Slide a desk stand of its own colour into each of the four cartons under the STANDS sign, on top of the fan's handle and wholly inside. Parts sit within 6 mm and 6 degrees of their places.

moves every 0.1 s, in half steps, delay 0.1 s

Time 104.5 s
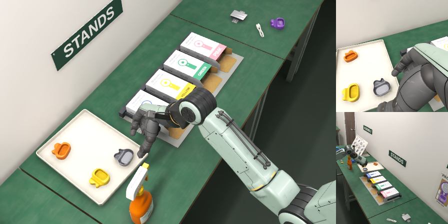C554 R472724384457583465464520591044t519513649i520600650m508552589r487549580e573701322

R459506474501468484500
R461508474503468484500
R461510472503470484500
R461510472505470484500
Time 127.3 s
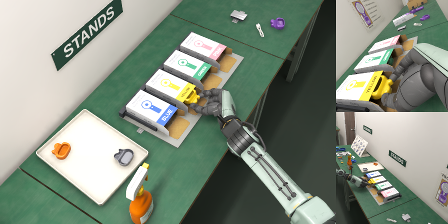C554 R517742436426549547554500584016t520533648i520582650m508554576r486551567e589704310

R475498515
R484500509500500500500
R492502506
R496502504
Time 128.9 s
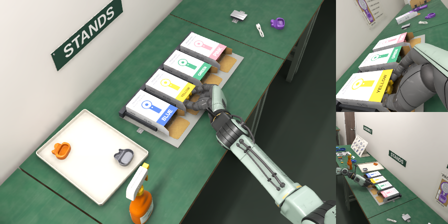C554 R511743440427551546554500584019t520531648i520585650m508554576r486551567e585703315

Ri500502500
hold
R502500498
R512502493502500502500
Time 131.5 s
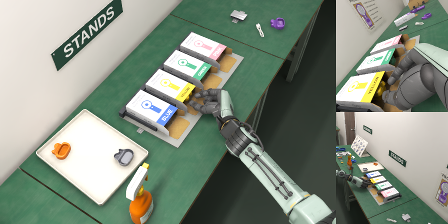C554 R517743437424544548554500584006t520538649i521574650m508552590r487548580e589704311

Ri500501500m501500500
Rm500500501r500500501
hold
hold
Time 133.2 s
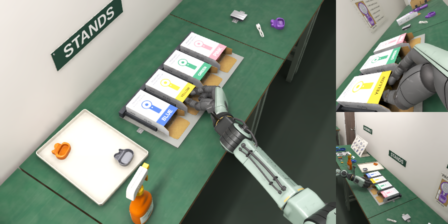C554 R513743440424544548553500585005t520539649i521573650m508553590r487548580e586704315

R506502494
R517502489i500501500
R525502483
R529498483
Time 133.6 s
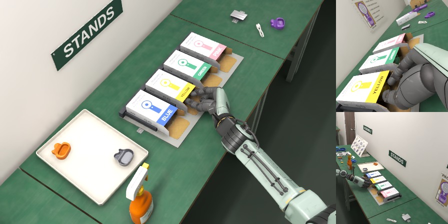C554 R514743439424544547553500585005t520539649i521573651m508553590r487548580e587704313

R525500485
R514500491
R506500496
hold
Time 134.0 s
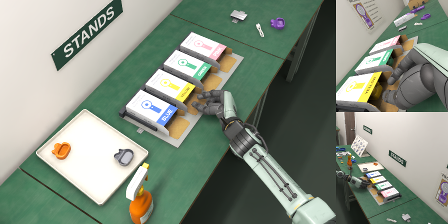C554 R519743436424544547553500585005t520539649i521573650m508553590r487548580e590704309

hold
R504486496500500498500t500499500i500501500
R510468492498500496500t500495500i499505500
R523450487494500492500t500492500i499508500
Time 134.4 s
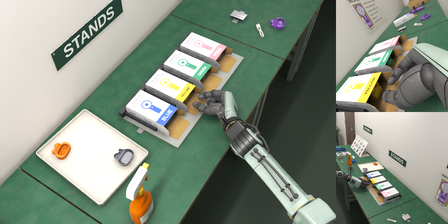C554 R520742435424544547553500585005t520539649i521573650m508553590r487548580e591704308

R531438481493500488500t500490500i499510500
R537432478491500484500t500489500i499511500
R537432476489500481500t500490500i499510500
R529448479489500483500
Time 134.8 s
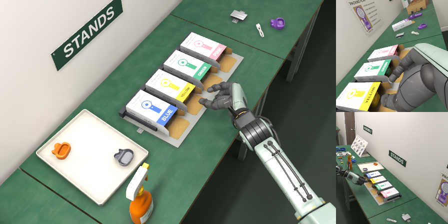C554 R526729431428553545553500585020t519528649i520584650m508553590r487548580e594704303

R521466487493500488500
R510482494
hold
hold
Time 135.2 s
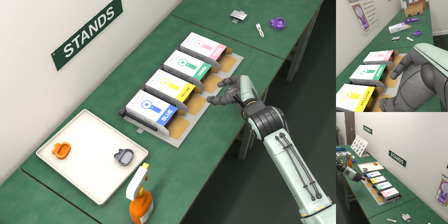C554 R531721428433562542553500585030t519522649i519590650m508553590r487548580e594704301

hold
hold
hold
hold
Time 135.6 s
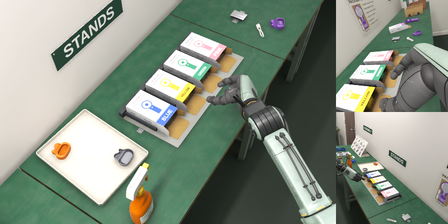C554 R531721428433562542553500585030t519522649i519590650m508553590r487548580e594704301

hold
hold
hold
hold
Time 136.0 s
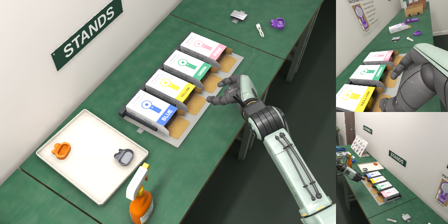C554 R531721428433562542553500585030t519522649i519590650m508553590r487548580e594704301

done
